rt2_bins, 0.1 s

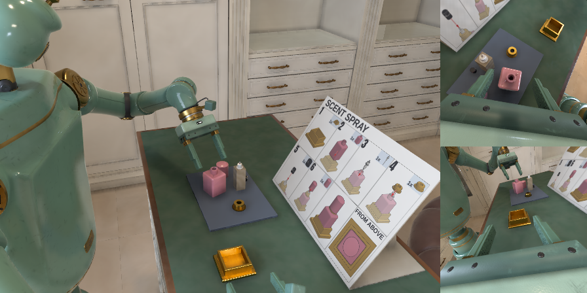R 518 -188 89, -25 95 -21, 97 25 0, 76. L 440 225 112, 38 -51 -77, -80 -60 0, 76. Base. Camera 448 -647 639, 2 87 -49, 100 -2 -1

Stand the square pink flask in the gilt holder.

0 128 128 128 128 128 128 79 131 126 119 128 128 128 79 128 128 128
